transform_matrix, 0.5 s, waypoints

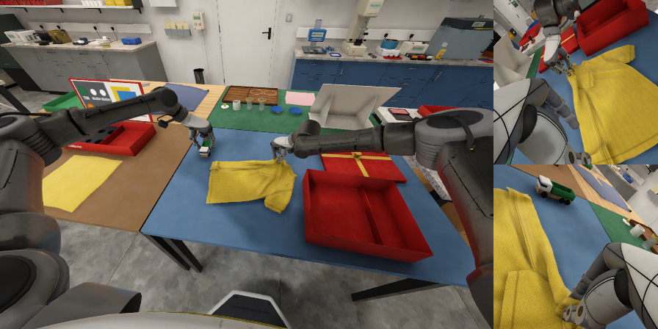R 735 -46 64, 0 0 -100, 64 77 0, 0, tips 16 37 135, 18 56 136, 7 49 68, -11 47 60. L 653 273 173, 0 0 -100, -27 96 0, 21, tips 14 -24 134, 16 -77 135, 7 -47 80, -11 -43 71. Base. Head 9 46. Camera 137 13 629, 69 10 -72, 15 -99 0
right matrix: -0.766 0.643 -0.003 0.735 0.643 0.766 0.000 -0.046 0.003 -0.002 -1.000 0.064; gripper: 0.000; thumb: 0.016 0.037 0.135; index: 0.018 0.056 0.136; middle: 0.007 0.049 0.068; ring: -0.011 0.047 0.060
left matrix: -0.963 -0.271 0.004 0.653 -0.271 0.963 0.003 0.273 -0.005 0.002 -1.000 0.173; gripper: 0.021; thumb: 0.014 -0.024 0.134; index: 0.016 -0.077 0.135; middle: 0.007 -0.047 0.080; ring: -0.011 -0.043 0.071
base: 0.000 0.000 0.000
head: 0.149 0.799

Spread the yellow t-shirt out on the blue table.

right matrix: -0.804 0.595 -0.002 0.776 0.595 0.803 -0.004 -0.051 -0.001 -0.005 -1.000 0.062; thumb: 0.018 0.052 0.130; index: 0.021 0.042 0.130; middle: 0.007 0.048 0.068; ring: -0.011 0.046 0.060
left matrix: -0.964 -0.264 0.003 0.653 -0.264 0.964 0.004 0.273 -0.004 0.003 -1.000 0.173; middle: 0.007 -0.047 0.078
base: 0.000 0.000 0.001
head: 0.148 0.799
